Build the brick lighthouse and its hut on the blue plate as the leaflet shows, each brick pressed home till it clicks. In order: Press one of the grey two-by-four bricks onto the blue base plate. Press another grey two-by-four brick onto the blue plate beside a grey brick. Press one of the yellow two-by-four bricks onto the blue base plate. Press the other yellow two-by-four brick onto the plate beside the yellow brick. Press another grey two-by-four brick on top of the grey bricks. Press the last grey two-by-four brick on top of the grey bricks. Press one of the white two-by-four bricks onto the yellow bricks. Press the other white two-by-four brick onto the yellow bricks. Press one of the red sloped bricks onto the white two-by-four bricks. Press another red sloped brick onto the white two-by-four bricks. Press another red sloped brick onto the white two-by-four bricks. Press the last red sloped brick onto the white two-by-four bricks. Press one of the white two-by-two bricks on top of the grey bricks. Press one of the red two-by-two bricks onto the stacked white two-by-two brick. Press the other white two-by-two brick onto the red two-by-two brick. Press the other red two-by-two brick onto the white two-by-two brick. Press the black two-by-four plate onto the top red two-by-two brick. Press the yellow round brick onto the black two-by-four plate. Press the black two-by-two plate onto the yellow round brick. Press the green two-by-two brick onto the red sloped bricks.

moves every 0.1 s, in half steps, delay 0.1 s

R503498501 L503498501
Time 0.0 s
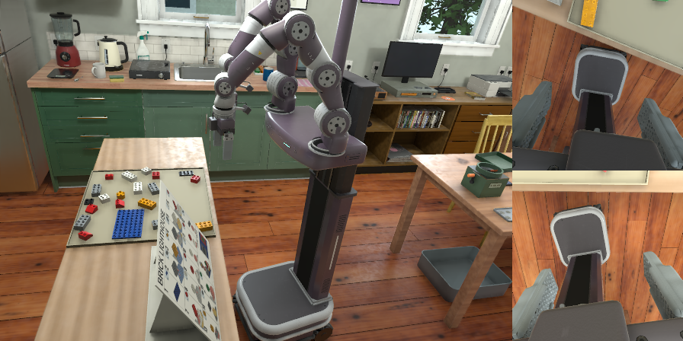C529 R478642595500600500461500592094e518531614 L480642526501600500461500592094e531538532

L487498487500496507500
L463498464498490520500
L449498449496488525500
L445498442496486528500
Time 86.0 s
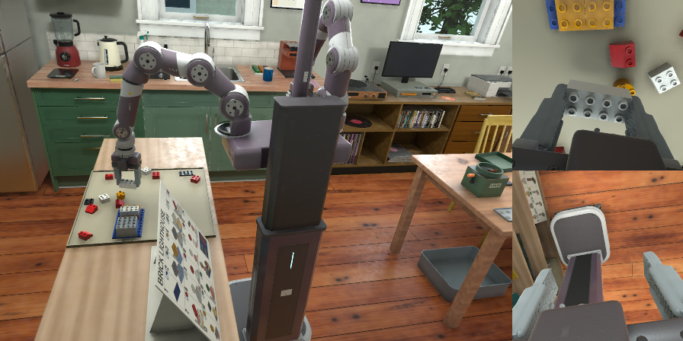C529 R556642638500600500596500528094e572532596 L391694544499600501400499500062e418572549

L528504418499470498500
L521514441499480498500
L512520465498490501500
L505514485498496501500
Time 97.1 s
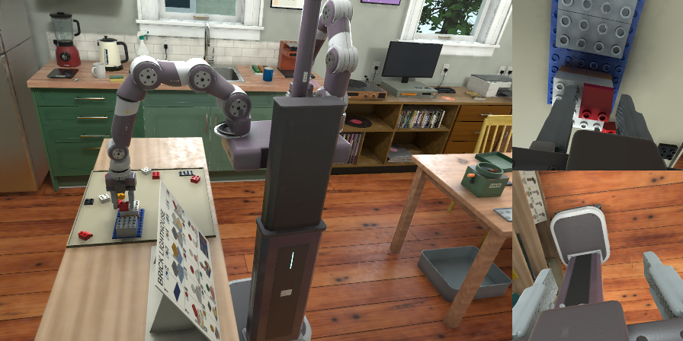C529 R556641638500600500596500528094e572532596 L394701518500600500402500480044e420579529

L499482503
L495470508
L484460528500496500500
L472460547500492500500
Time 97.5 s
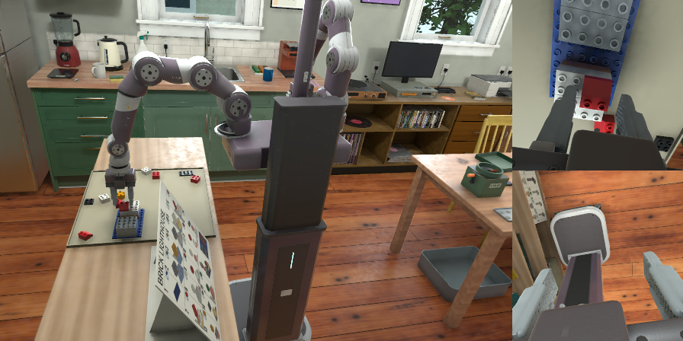C529 R556641638500600500596500528094e572532596 L394697520500600500402500480044e421576530

L459478564500490500500
L456504570502490499500
L463534559502492499500
L473554541500492500475
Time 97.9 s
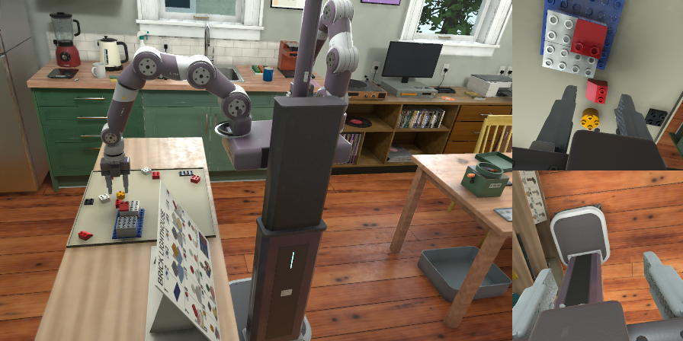C529 R556642638500600500596500528094e572532596 L385694533500600500404500473044e418574539

L487552522
L496538509501498502500
L501518502
hold
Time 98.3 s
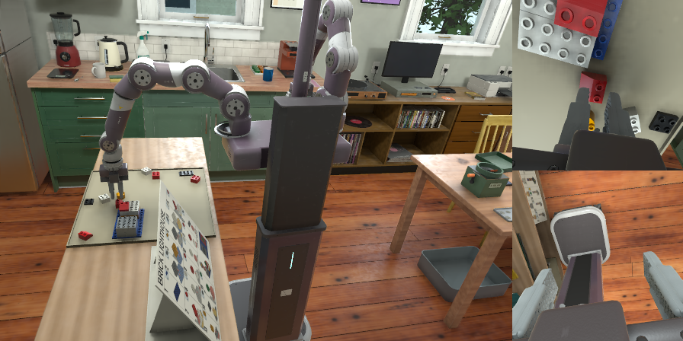C529 R556642638500600500596500528094e572532596 L382704537500600500404500470019e414584543

hold
hold
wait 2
L501506502
L499514503
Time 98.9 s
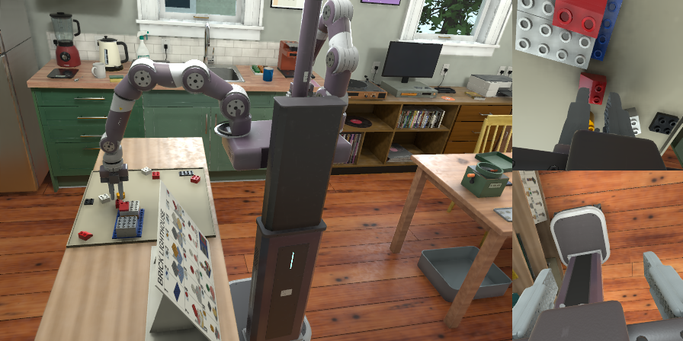C529 R556642638500600500596500528094e572532596 L382704537500600500404500470019e414584543

L499516503
L499514503
L501510502
L503506501
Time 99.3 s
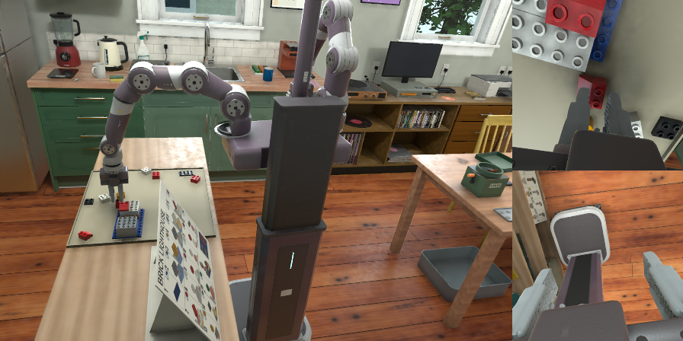C529 R556642638500600500596500528094e572532596 L381708537500600500404500470019e413588543

hold
hold
L502498499500500500481
hold
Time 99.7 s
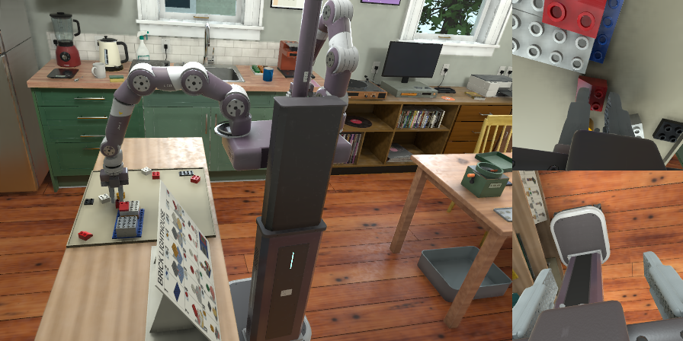C529 R556642638500600500596500528094e572532596 L381709537500600500404500470019e413589543

hold
hold
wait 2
L503482501
L503462501500504500500
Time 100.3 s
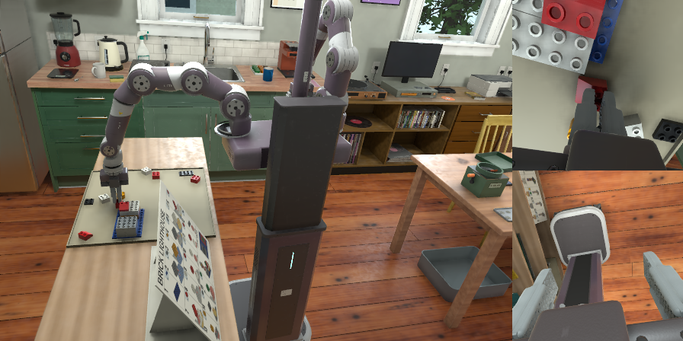C529 R556642638500600500596500528094e572532596 L381709537500600500404500470008e413589543

L504452500500516500500
L506454499500528500500
L503460498500534500500
L505466497500536500500
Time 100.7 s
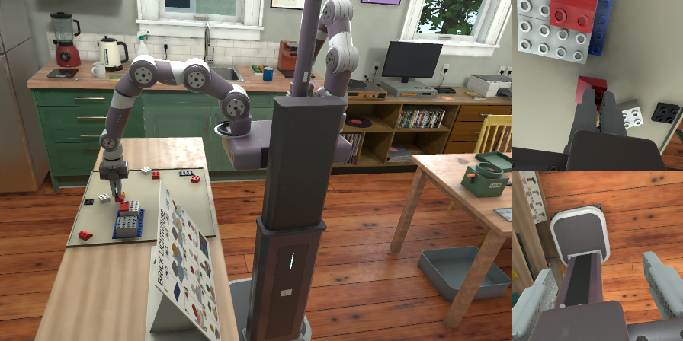C529 R556642638500600500596500528094e572532596 L382700537499600500402499481008e415581543

L507468496499538498500
L507468496499538498500
L509468495500536500500
L510468494500536500500
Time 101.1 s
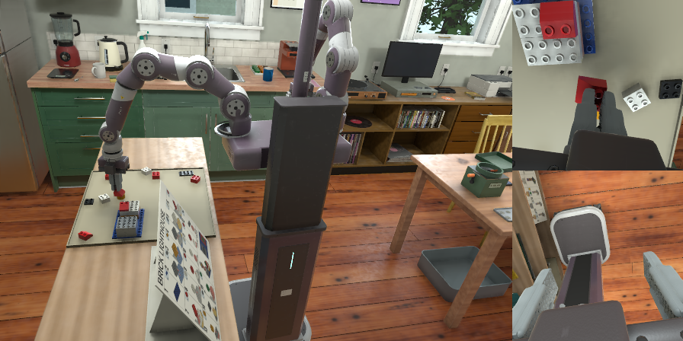C529 R556642638500600500596500528094e572532596 L383693536500600500400500509008e417575543

L514470492500536500500
L516472491500538500500
L517474490500538500500
L519474489499536498500
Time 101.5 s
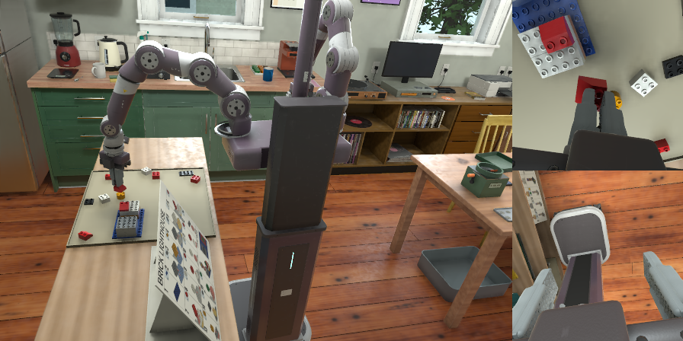C529 R556642638500600500596500528094e572532596 L385687535499600500407499536008e420569542

L521478485499536498500
L523482484500536500500
L523486484500536500500
L527490482499538498500
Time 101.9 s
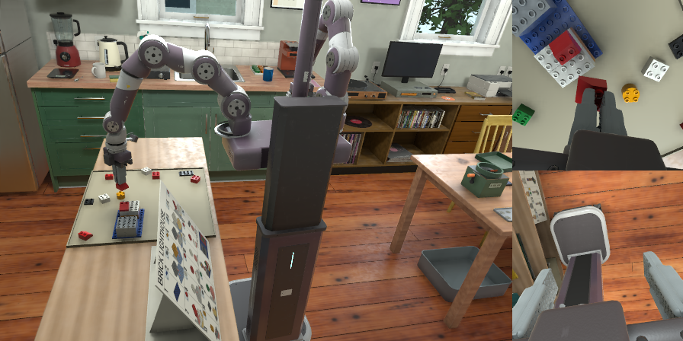C529 R556642638500600500596500528094e572532596 L389683532500600500420500559008e423565540

L527494482498538501500
L528498481500538500500
L527502482499536498500
L527506482499536498500
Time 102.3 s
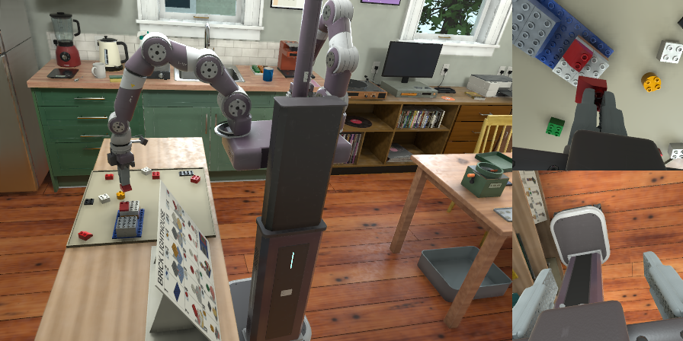C529 R556642638500600500596500528094e572532596 L394682528500600500439499579008e426563537

L525510483498538501500
L523512484498536501500
L522516487500534500500
L521520488500532500500
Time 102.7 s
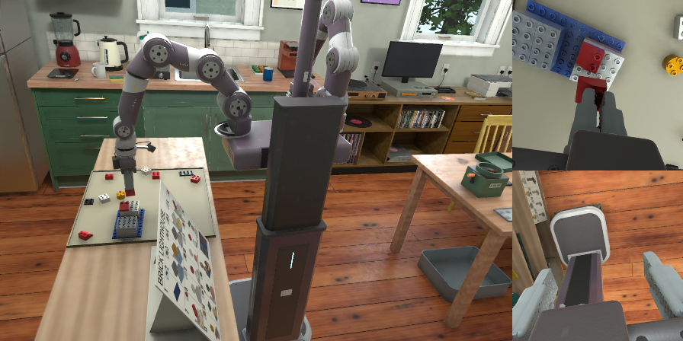C529 R556642638500600500596500528094e572532596 L399684524500600500463500593008e427563534

L514524489500524500500
L512524493500514500500
L505514497498508501500
hold
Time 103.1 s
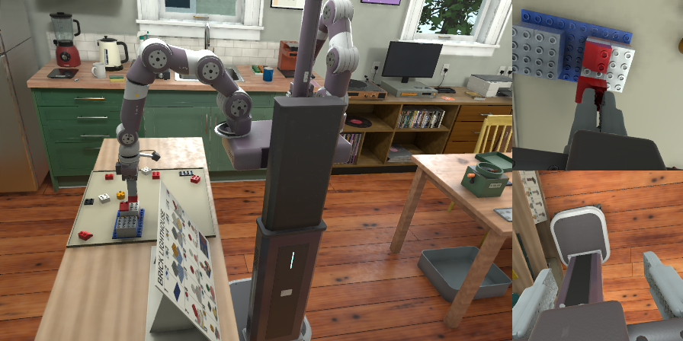C529 R556642638500600500596500528094e572532596 L402689522500600501480499598008e426567532

L503498501500500500500
hold
hold
L501506502
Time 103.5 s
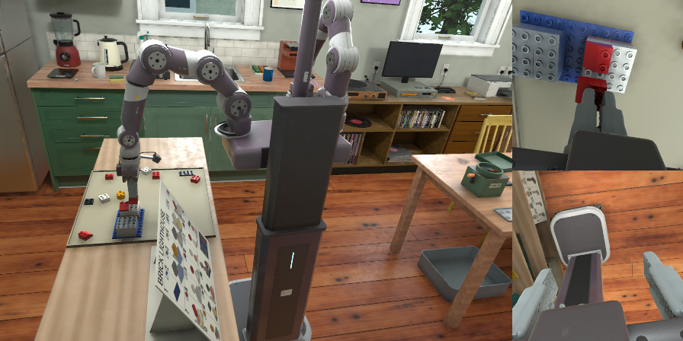C529 R556642638500600500596500528094e572532596 L403690522500600500481500598008e426567531

L502514503500498500500
L500518504
L499520503
L500518500
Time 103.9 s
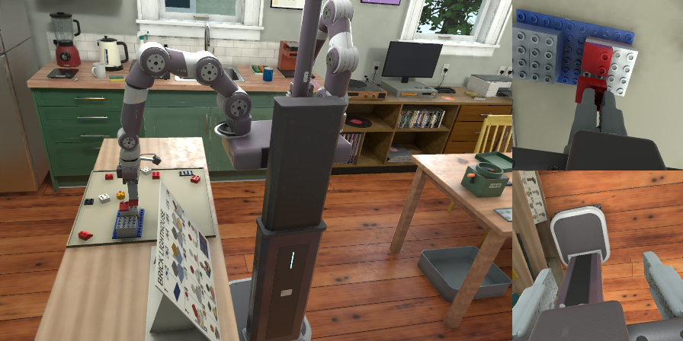C529 R556642638500600500596500528094e572532596 L402693522500600500481500598008e425569531

L500514500
L503510501
L503506501
L500502500
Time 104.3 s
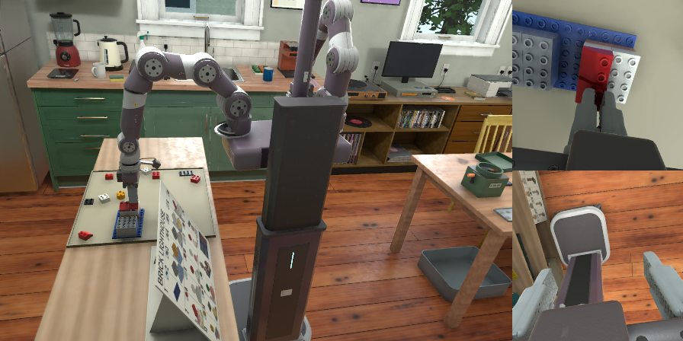C529 R556642638500600500596500528094e572532596 L402696522500600500481500598008e423573531

L498502501
hold
L501502497
L502506499
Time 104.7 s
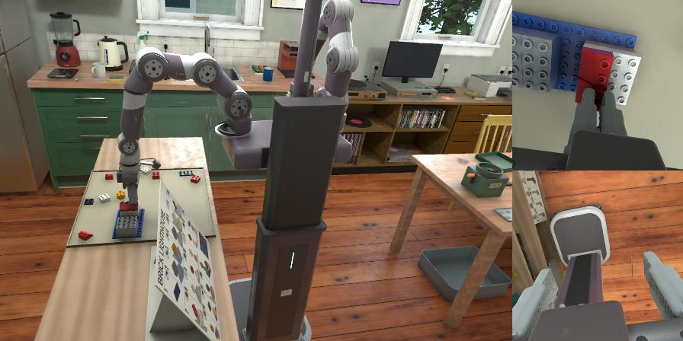C529 R556642638500600500596500528094e572532596 L402697522500600500481500598008e423573531

L502512499
L501516502
L500520500
L502520499
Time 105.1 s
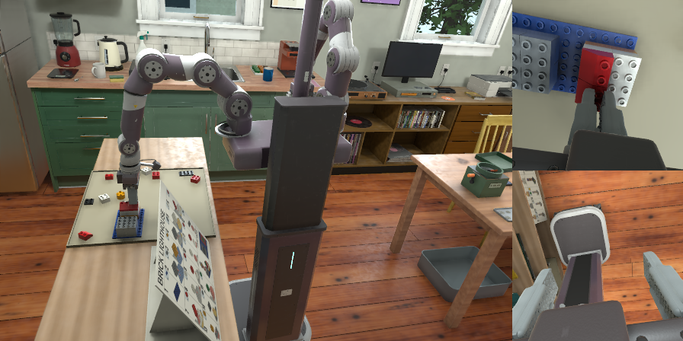C529 R557642638500600500596500528094e572532596 L402697522500600500481500598008e423574531

L501524502
hold
hold
hold
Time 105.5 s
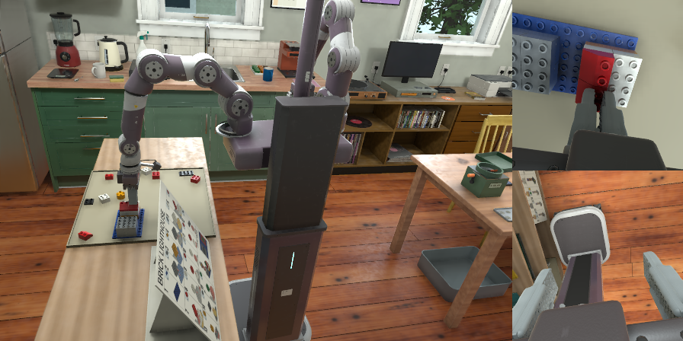C529 R557642638500600500596500528094e572532596 L402698522499600500481500598009e422574531

L503510501
L503500501499500498510
L503498501
hold
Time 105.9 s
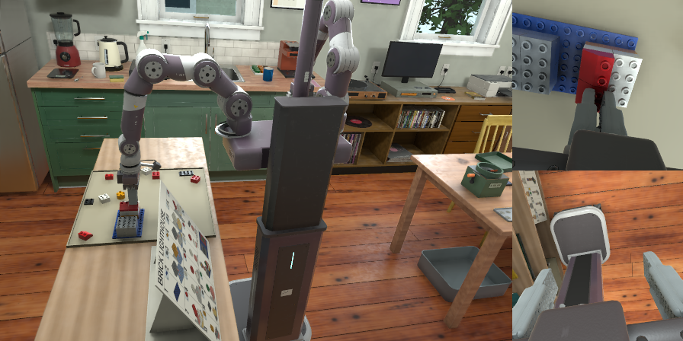C529 R556642638500600500596500528094e572532596 L402698522499600500481500598014e423574531

L503496501
L503492501
L498482497500498500500
L492470491500494500500
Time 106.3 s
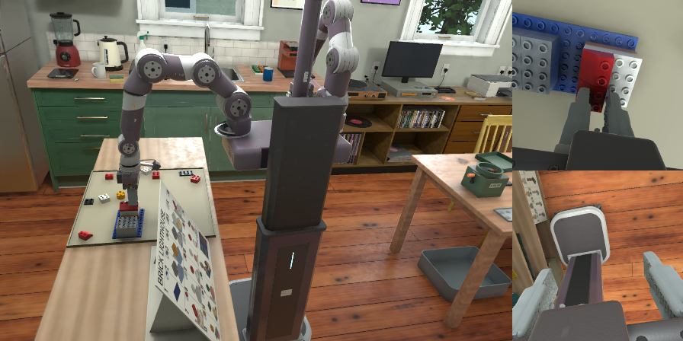C529 R556641638500600500596500528094e572532596 L402697522500600500481500598018e423574531

L478466478500484500500
L466472466500474500528
L461480458502468499500
L456486454501466502500
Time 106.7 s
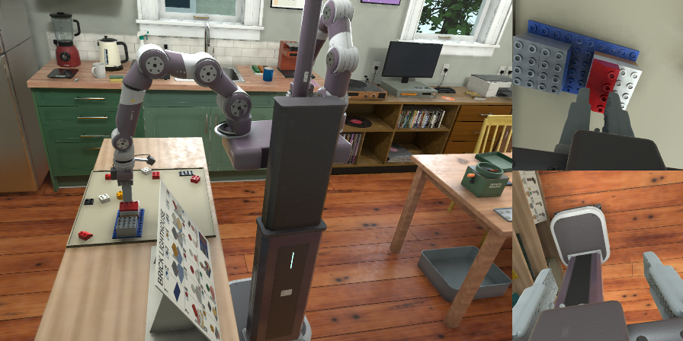C529 R556642638500600500596500528094e572532596 L397692518500600500470500595024e424570529

L457494455500464500500
L456498456500464500500
L456502456498464501500
L456504454499464503500
